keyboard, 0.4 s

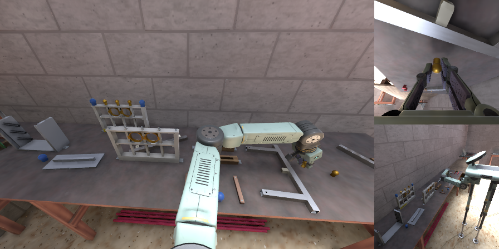R 570 491 390, 53 84 11, -20 0 98, 20. Base. Head 4 35. Camera 558, 0 57 82, 100 0 0

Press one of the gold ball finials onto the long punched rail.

> a1 r25 x20
